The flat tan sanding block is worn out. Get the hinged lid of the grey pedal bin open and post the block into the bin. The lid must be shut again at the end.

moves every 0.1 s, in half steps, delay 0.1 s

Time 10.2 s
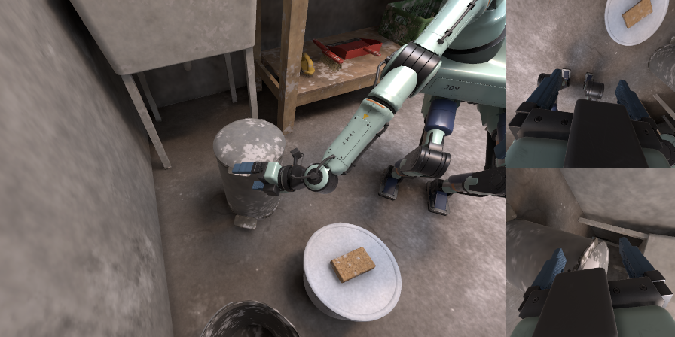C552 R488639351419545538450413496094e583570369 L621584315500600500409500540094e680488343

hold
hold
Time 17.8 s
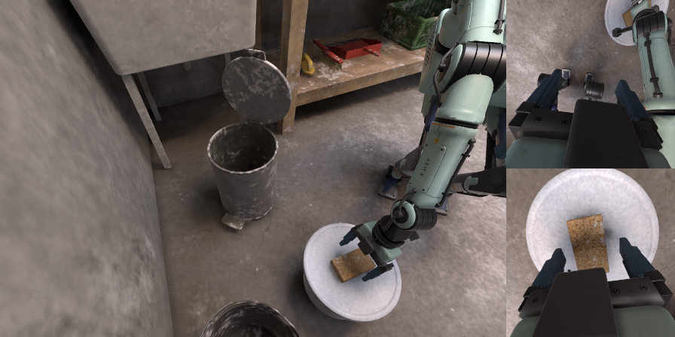C552 R566675301471595488464500593094e602563353 L621584315500600500409500540094e680488343

R504536499498500502500
R504524499
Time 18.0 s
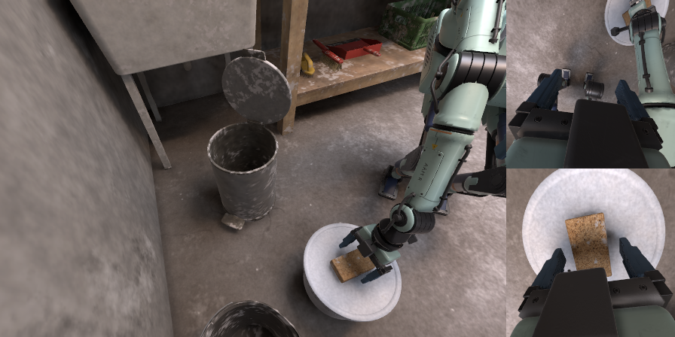C552 R566679300470595488464500593094e603567353 L621584315500600500409500540094e680488343

hold
hold
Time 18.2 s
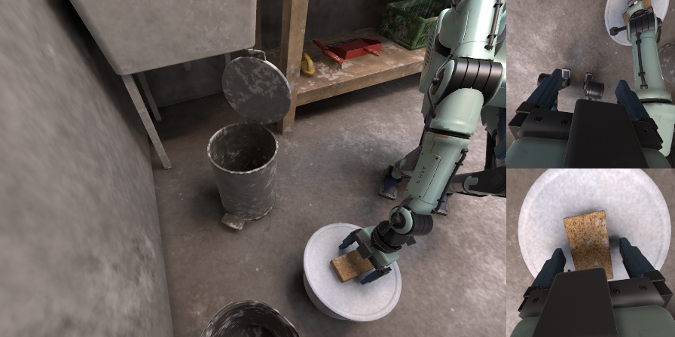C552 R567681300470594487464501593094e604570354 L621584315500600500409500540094e680488343

R500502500500500500460
R500502500500500500460
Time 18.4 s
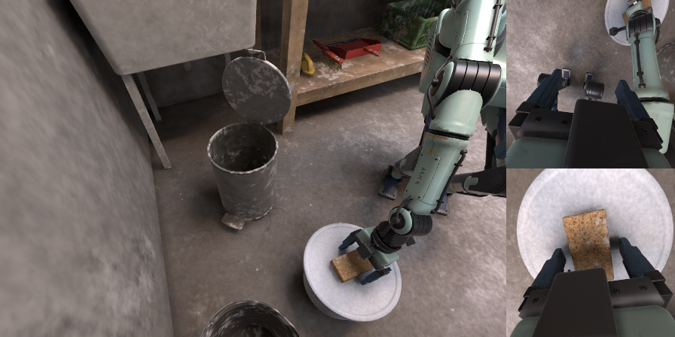C552 R567682300469594487464501593094e604571354 L621584315500600500409500540094e680488343

R500500500500500500460
R500500500500500500490
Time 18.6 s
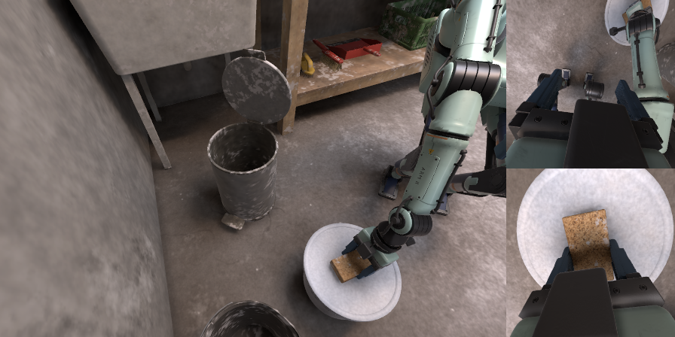C552 R567682300469594487464501593062e604571354 L621584315500600500409500540094e680488343

R500498500500500500490
R498490500500500500490
R494480501
